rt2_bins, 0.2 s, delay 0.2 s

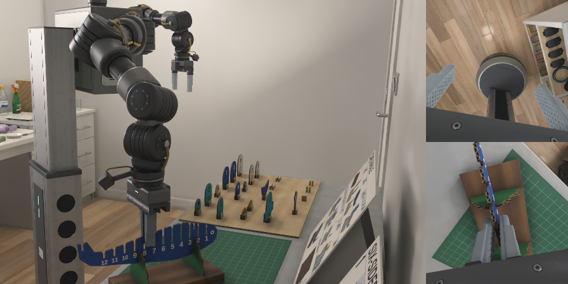R -162 -758 117, 0 0 -100, 5 100 0, 9. L 500 168 333, 0 0 -100, 0 -100 0, 110. Base. Camera -604 -1583 515, 58 79 -20, 81 -59 3

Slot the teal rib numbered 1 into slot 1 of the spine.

0 128 128 131 128 128 128 209 128 128 128 128 128 128 0 128 128 128
